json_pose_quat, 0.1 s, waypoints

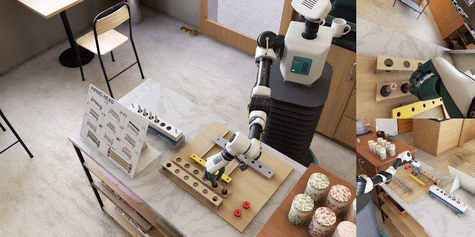R 708 -218 869, 0 0 -100, 62 -79 0, 5, tips 15 37 125, 24 56 126, 6 58 125, -10 40 65, -21 39 58. Base. Camera 1520 45 2160, -61 -32 -73, -40 91 -6
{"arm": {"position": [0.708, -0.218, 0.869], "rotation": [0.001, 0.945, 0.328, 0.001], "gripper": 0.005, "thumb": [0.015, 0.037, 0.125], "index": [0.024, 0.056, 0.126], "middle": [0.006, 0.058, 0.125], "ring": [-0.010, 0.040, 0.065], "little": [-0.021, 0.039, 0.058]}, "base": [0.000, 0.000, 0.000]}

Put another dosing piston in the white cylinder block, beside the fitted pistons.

{"arm": {"position": [0.708, -0.217, 0.879], "rotation": [0.004, 0.945, 0.327, 0.001], "gripper": 0.000, "thumb": [0.017, 0.048, 0.121], "index": [0.022, 0.049, 0.124], "middle": [0.006, 0.051, 0.123], "ring": [-0.010, 0.040, 0.061], "little": [-0.021, 0.039, 0.055]}, "base": [0.001, 0.000, -0.001]}
